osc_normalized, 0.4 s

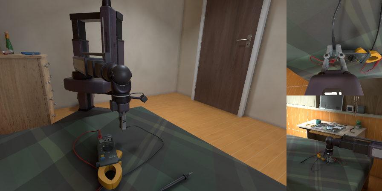R 502 513 62, 4 3 -100, 72 69 5, 8. Camera 961 713 330, -93 -24 -28, -26 97 3

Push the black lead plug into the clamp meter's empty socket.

[0.166, -0.232, 0.010, 0.091, -0.105, -0.183, 1.00]
